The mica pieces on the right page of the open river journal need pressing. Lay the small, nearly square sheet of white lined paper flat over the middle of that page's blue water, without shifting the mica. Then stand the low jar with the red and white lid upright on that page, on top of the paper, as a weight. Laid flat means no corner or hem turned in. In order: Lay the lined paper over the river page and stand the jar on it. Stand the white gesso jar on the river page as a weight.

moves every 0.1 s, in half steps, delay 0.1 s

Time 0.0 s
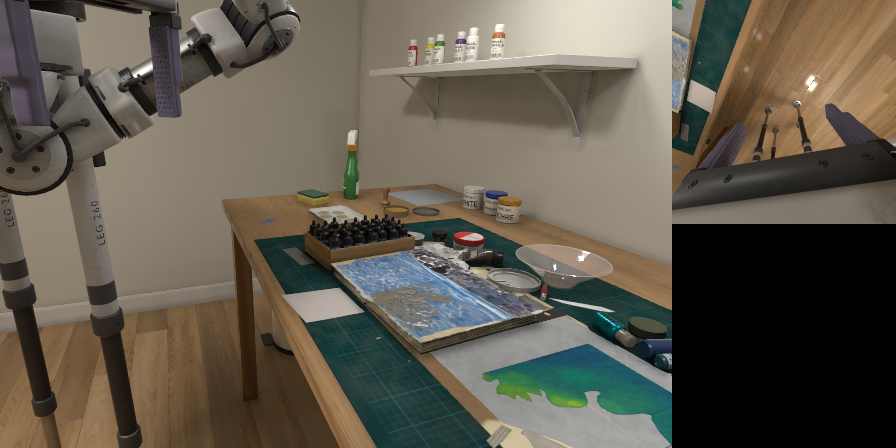C517 R457508337500600501459501409110e473477421

hold
R502504506500498500500
R507508513500496500500
R515516528500492500500
R524528547500488500500
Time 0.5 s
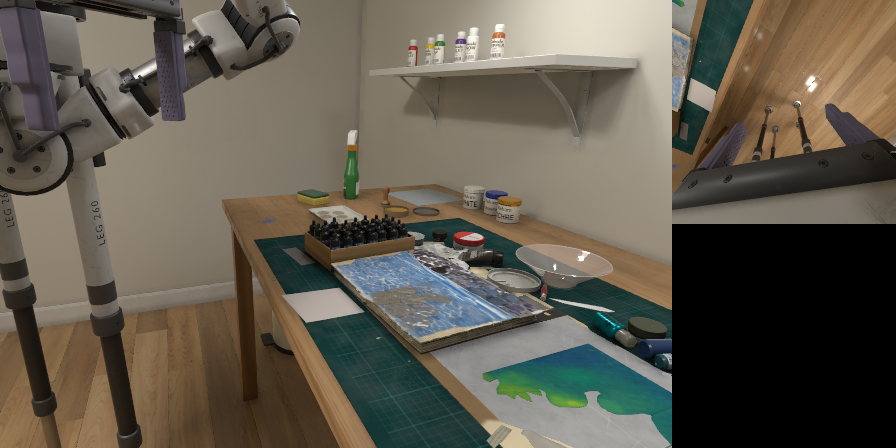C517 R457509339500600501461501408110e472478423

R532538565500482500500
R539546578500478500500
R541548584500478500500e468546589
R542550586500478500500e455538589
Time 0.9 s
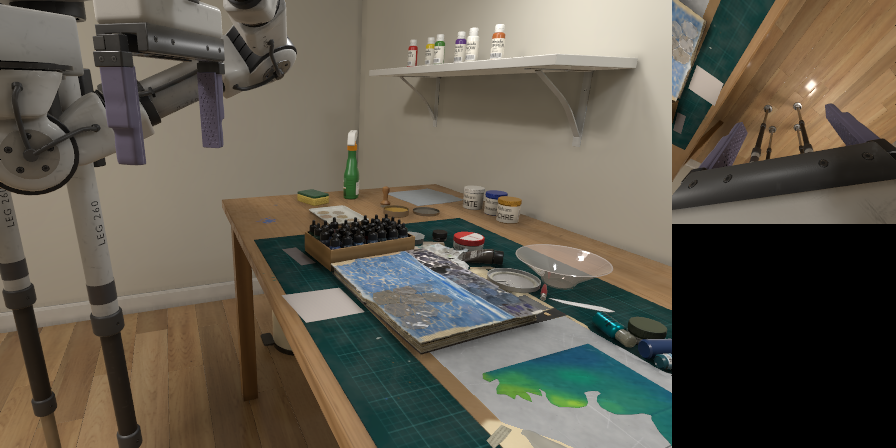C517 R465518354500600500474500404110e470486437

R544550584500476500500e437518587
R541550584500476500500e434518579
R541548584502476499500e429510573
R544550584502478499500e428508564
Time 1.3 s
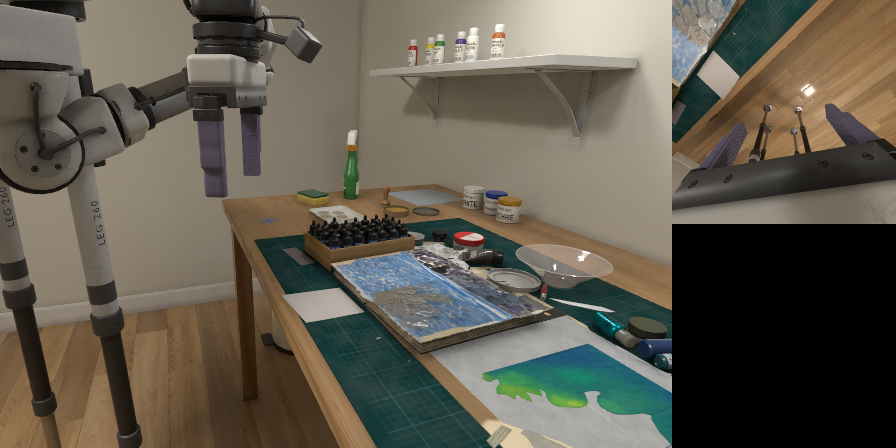C517 R473529372500600500491500400110e458492456

R544548584500478500500e435520557
R542548586500478500500e445536550
R542550586500476500500e450542543
R541550584502476499500e452538537
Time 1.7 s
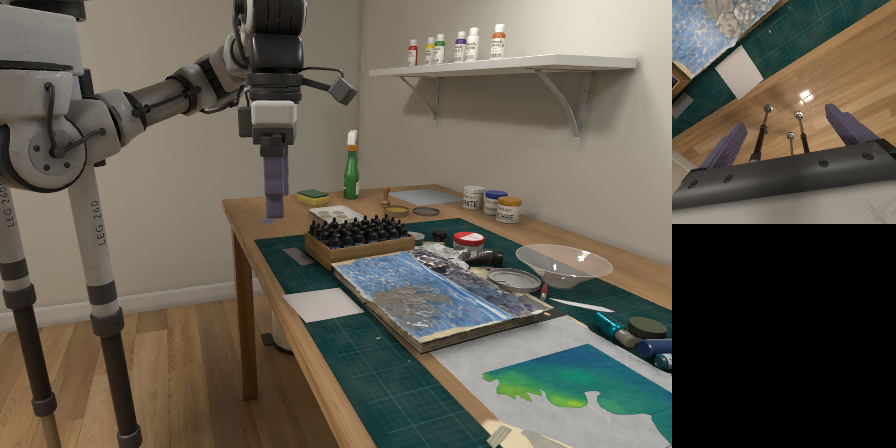C517 R482540391499600500508500400110e444497468

R541548584502476499500e455536533
R542550583502478499500e460532526
R539556578500480500500
R532564565500482500500
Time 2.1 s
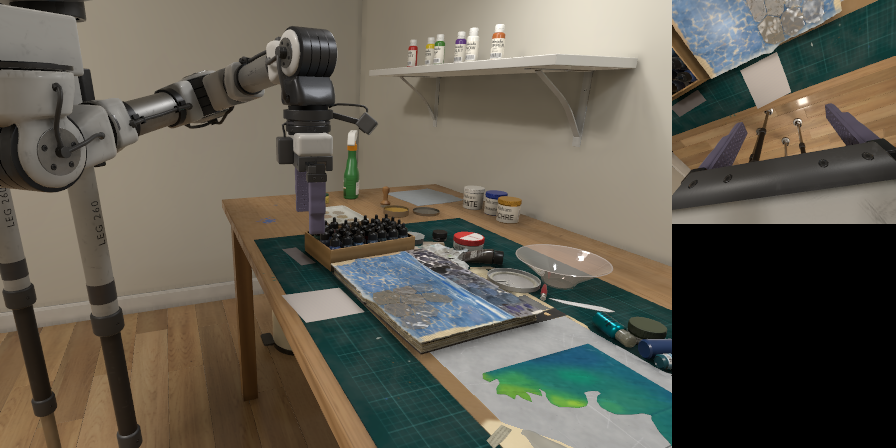C517 R491551409499600500525500403110e434505476

R524568547500486497500
R514566527502492499500
R507556513e495520504
R504540505
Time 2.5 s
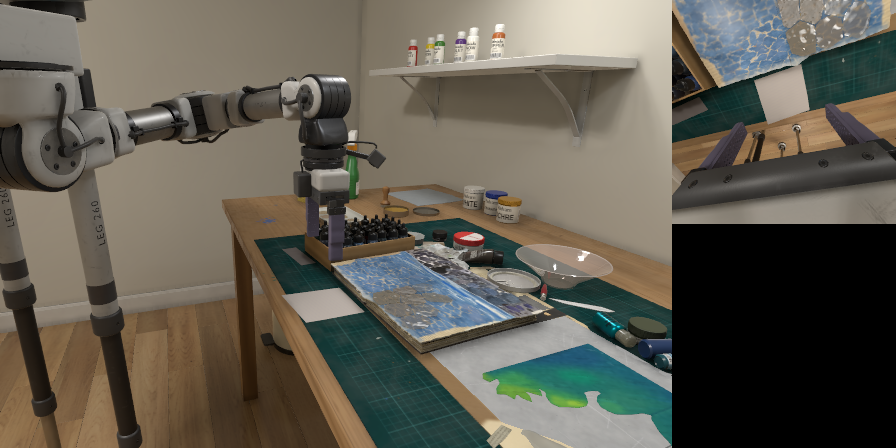C517 R495565417499600500533500406110e430514479

R501524502
R500514500
R500510500
hold
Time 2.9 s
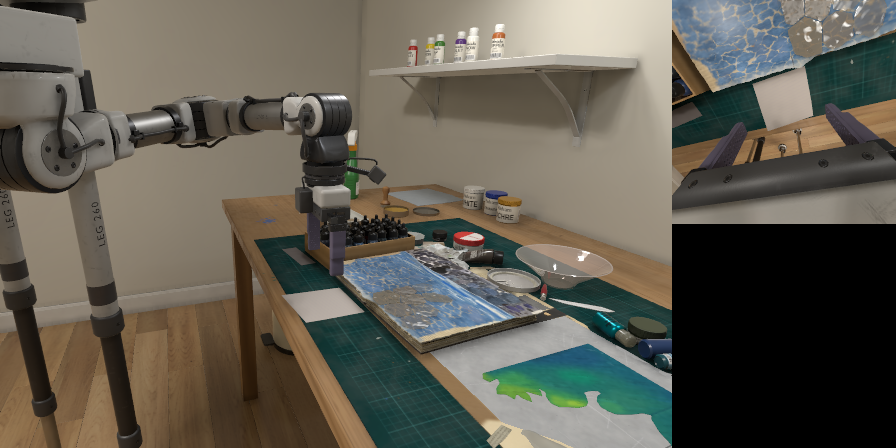C517 R495570418500600500533500406110e429516479

R500502500
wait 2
R500502500
R499510498
R499522498
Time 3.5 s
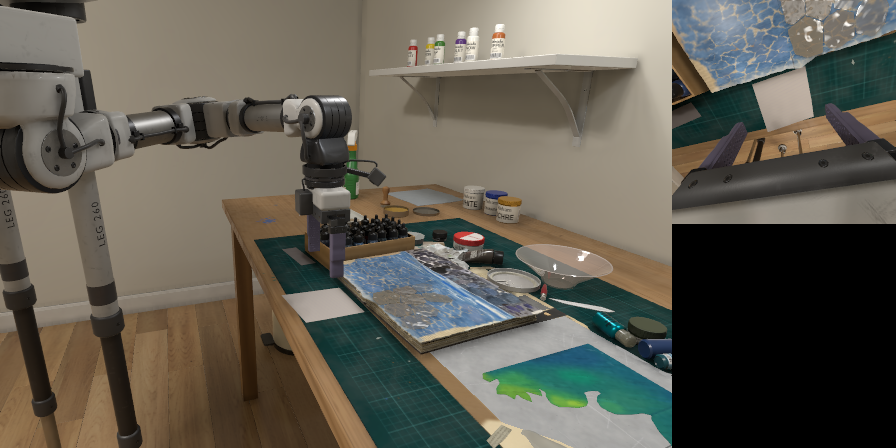C517 R495571418500600500533500405110e429517479

R497540500
R497554500
R497558500
R497554500e497526500
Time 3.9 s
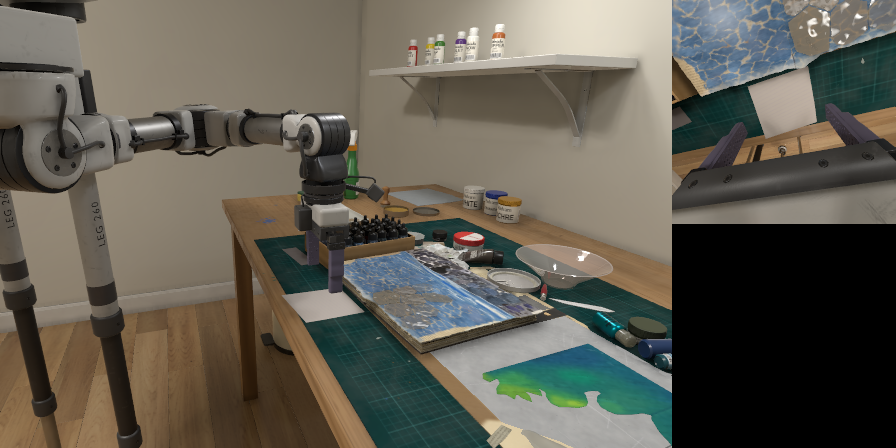C517 R495579417500600500533500405110e429521479

R497542500e497516502
R500530500e498508501
R500520500
R500508500
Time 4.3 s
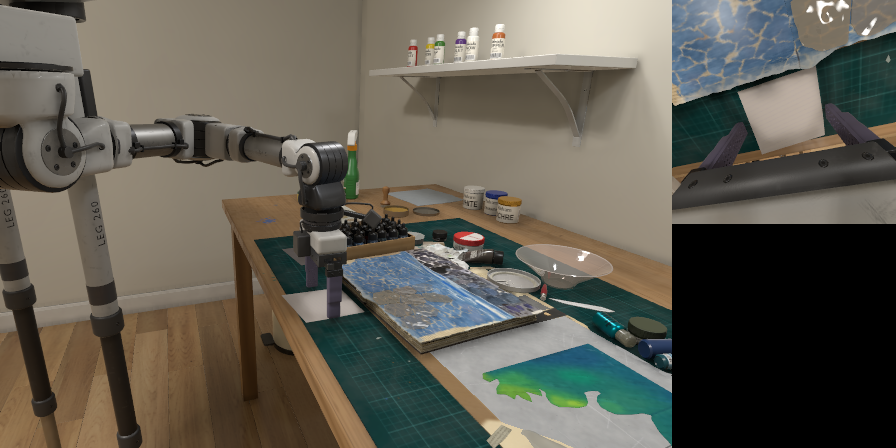C517 R494589417500600500533500405110e429526479

R500506500
R500504500
hold
hold
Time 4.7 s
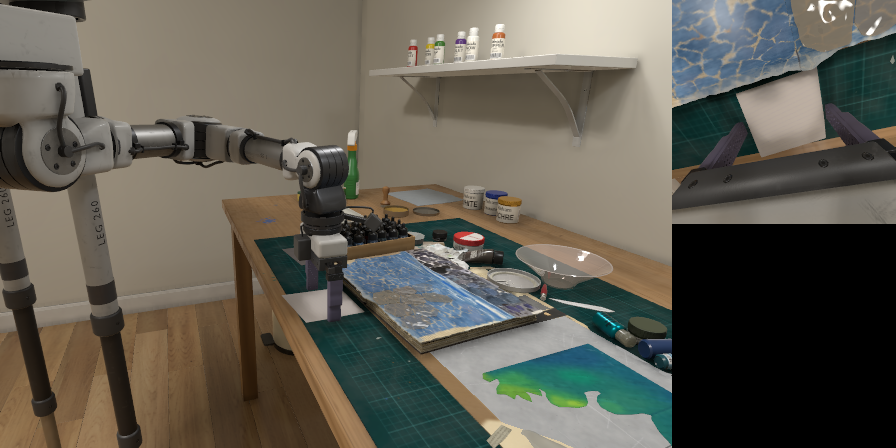C517 R495590417500600501533501405110e429526479

R500504500499500498493
hold
hold
hold
hold
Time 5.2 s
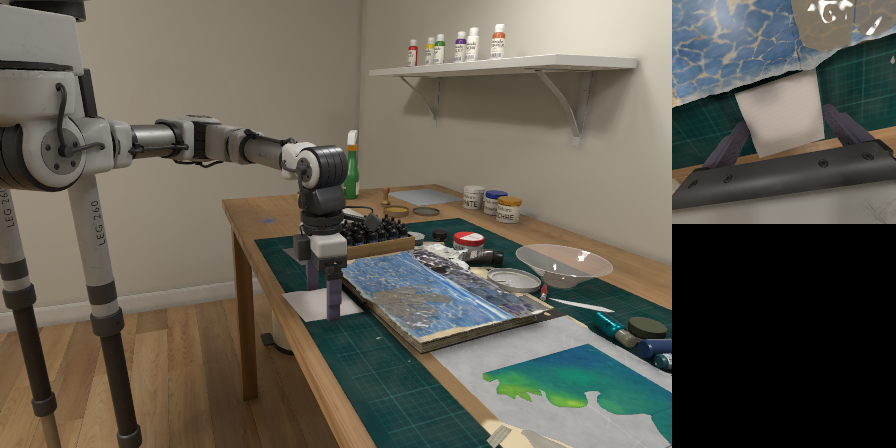C517 R494589418500600501533501406104e429526479

R502504499498500501497
hold
hold
R502504499499500498494
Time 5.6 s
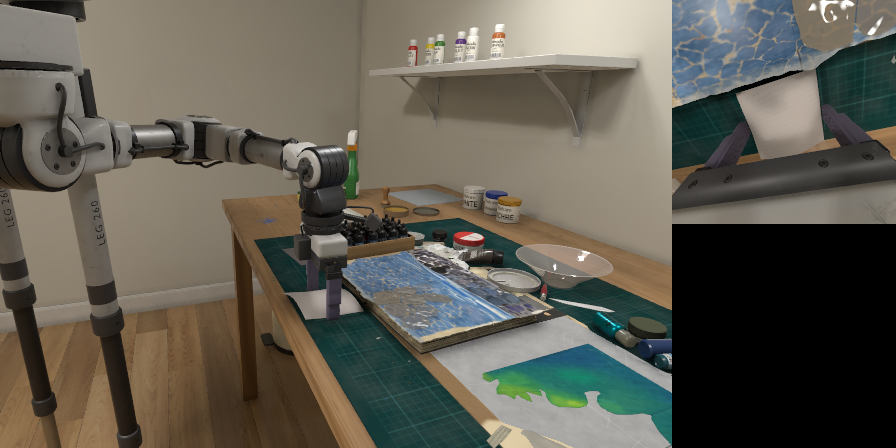C517 R494590418499600500533501405101e429526479

hold
hold
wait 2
R499496498
R498488497
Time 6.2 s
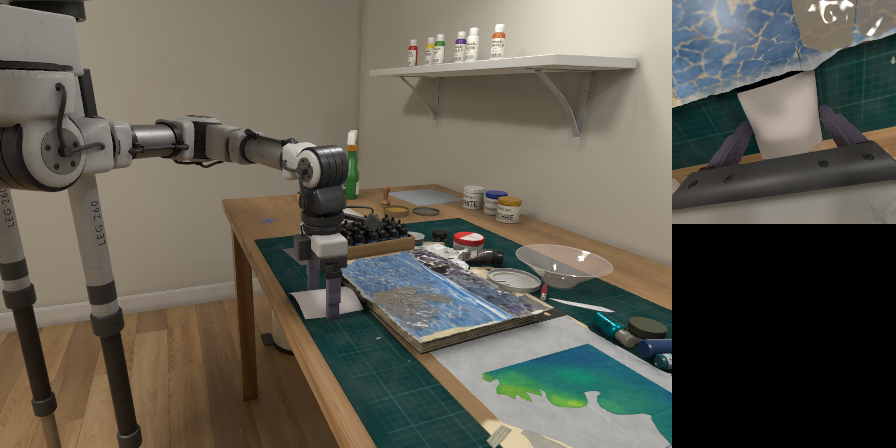C517 R495589418500600501533501406095e429526479

R496470498
R493454497
R496448498
R499450498
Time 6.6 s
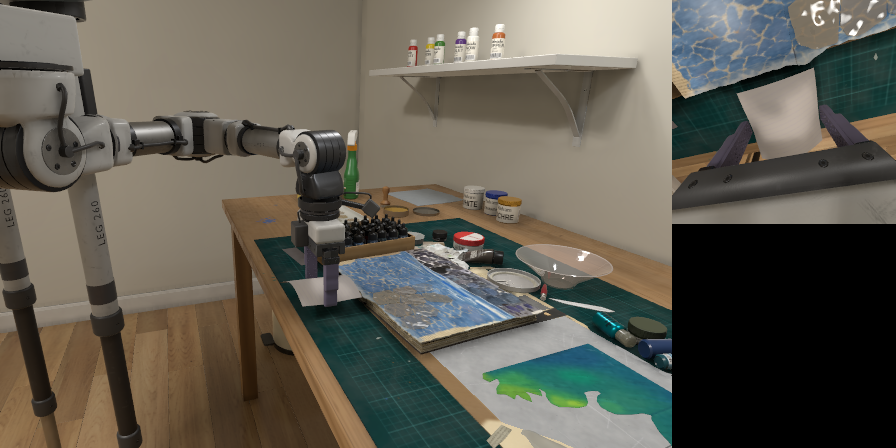C517 R494582417500600500533500406095e428524479

R500464500
R500478500
R500490500
hold
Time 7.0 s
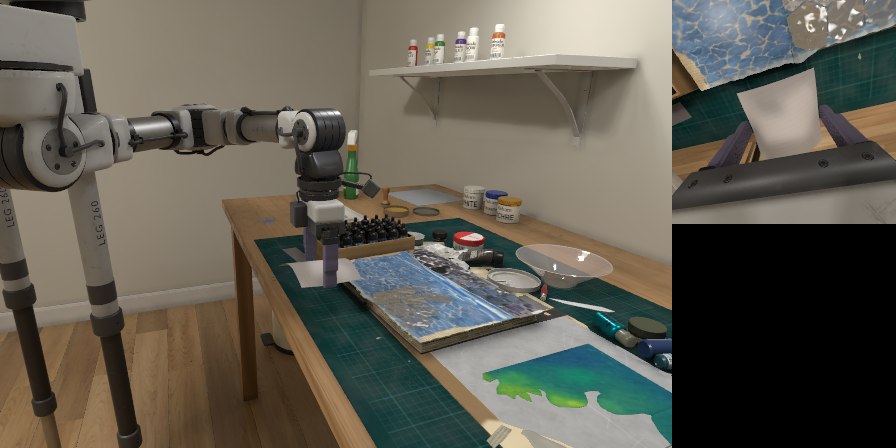C517 R494575417500600500533500406095e428520479

R500500500
hold
R502500499
R510500497e511490495
R523500494500498500500
R543498488
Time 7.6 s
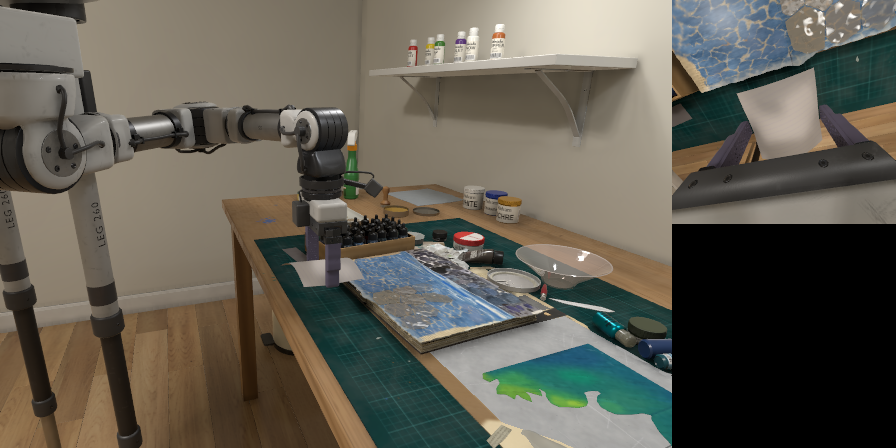C517 R495575417500600500533500406095e429519479

R564496483500498500500
R584498476500496500500
R596498473500494500500e578498458
R601498472e580490450
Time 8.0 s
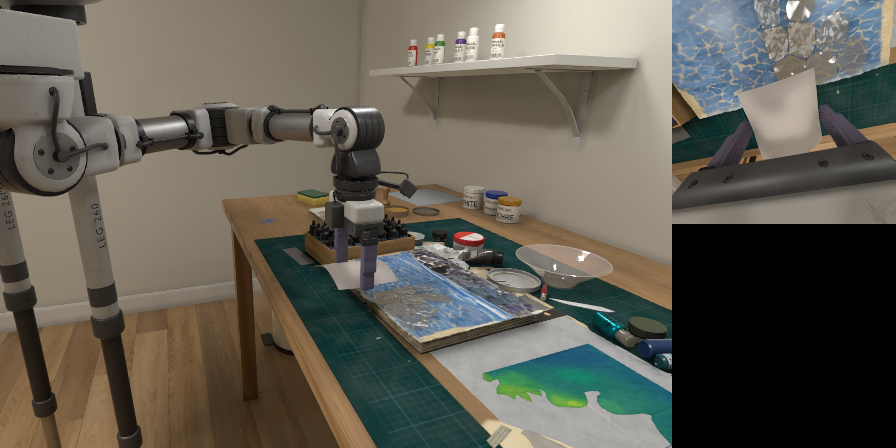C517 R510575412499600500535500406095e441519474

R602498474500496497500
R601498472499496498500
R599498473499496498500
R578514478500496497500e554502449
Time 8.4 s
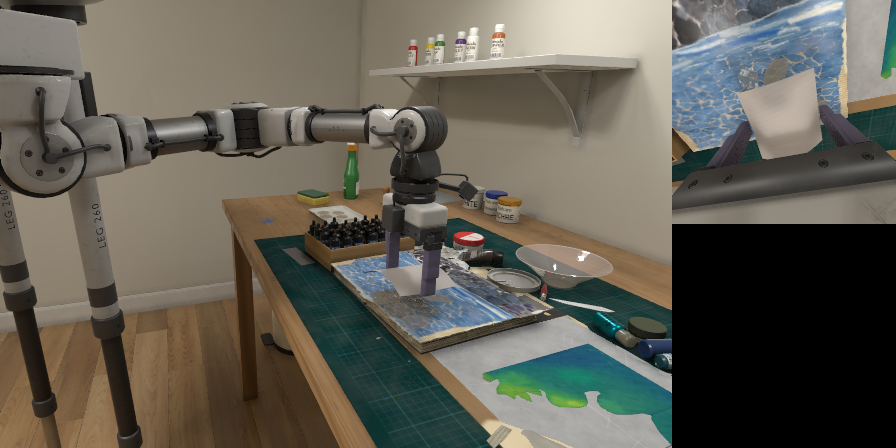C517 R532574407499600500538500408095e457519462

R554530486
R530532493
R510528497500498500500
R503520500
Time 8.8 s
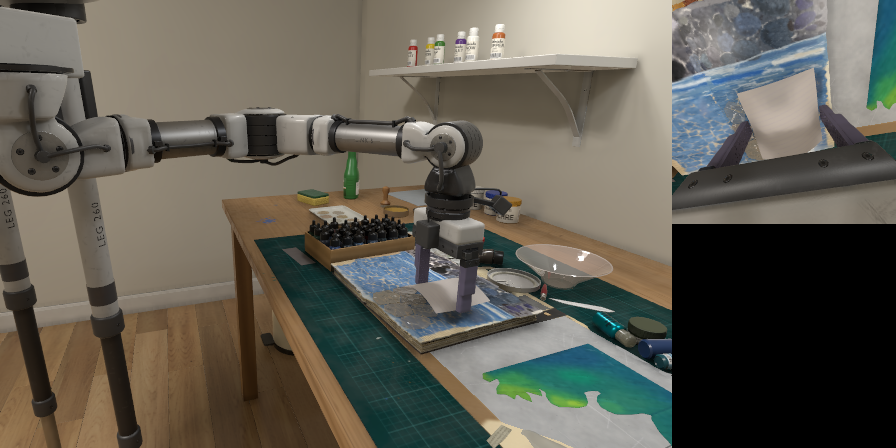C517 R542580404500600500540500408095e466521454

R501514502
hold
R500504500500500500508
hold
